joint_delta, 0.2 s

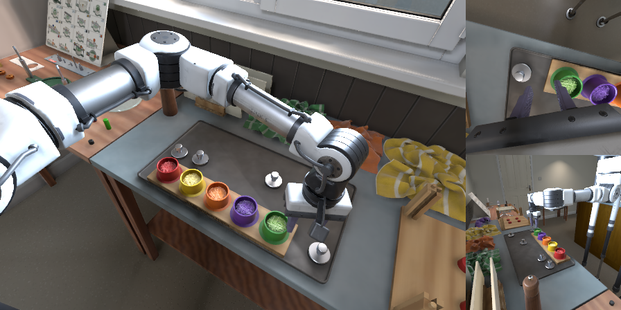R joints -3 90 96 105 -89 -84 -127, 558 -372 82, 0 1 -100, -42 91 1, 43. Torso joints 645. Base. Camera 248 -352 568, 62 32 -72, 49 -87 4

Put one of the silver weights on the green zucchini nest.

R562489499431505501507490 T498 B500500500
